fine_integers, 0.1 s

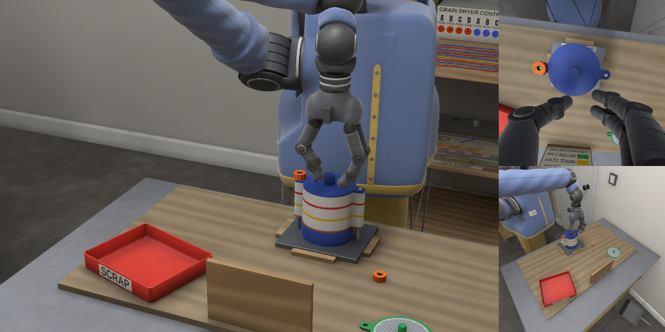R 613 -12 195, 2 1 -100, 19 98 1, 31, tips 0 -28 176, 15 26 178, -15 26 178. Base. Camera 2094 103 874, -90 -17 -41, -18 98 -1
61278,-1216,19454,3047,31093,115,3141,0,-2769,17642,1517,2617,17823,-1517,2627,17819,0,0,0

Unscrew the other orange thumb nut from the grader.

58815,-3789,20338,8556,30140,74,3119,0,-2737,17633,1517,2603,17829,-1517,2615,17825,28,12,2
